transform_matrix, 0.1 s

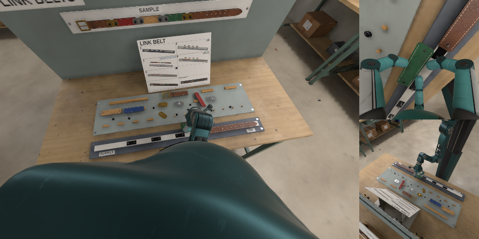R 404 50 37, 5 1 -100, -89 -46 -5, 40, tips 0 -34 138, 22 13 135, -22 13 135. Base. Head 19 62. Camera 90 21 713, 44 15 -89, 33 -95 0
matrix: 0.461 -0.886 0.045 0.404 -0.888 -0.461 0.013 0.050 0.009 -0.046 -0.999 0.037; gripper: 0.040; thumb: 0.000 -0.034 0.138; index: 0.022 0.013 0.135; middle: -0.022 0.013 0.135
base: 0.000 0.000 0.000
head: 0.332 1.089

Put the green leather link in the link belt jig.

matrix: 0.469 -0.883 0.039 0.400 -0.883 -0.468 0.016 0.053 0.004 -0.042 -0.999 0.034; gripper: 0.025; thumb: 0.000 -0.029 0.136; index: 0.020 0.011 0.134; middle: -0.020 0.012 0.134
head: 0.329 1.089
